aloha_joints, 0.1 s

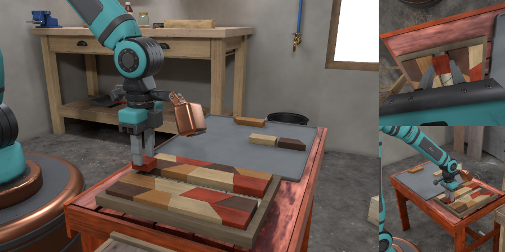R joints -1 6 131 0 43 4, 574 9 628, 0 0 -100, 6 100 0, 38. Camera 939 -603 926, -36 88 -30, 93 38 -1
[-0.018, 0.103, 2.294, -0.001, 0.743, 0.078, 0.35]

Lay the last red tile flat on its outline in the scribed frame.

[-0.019, 0.120, 2.305, -0.001, 0.716, 0.079, 0.25]
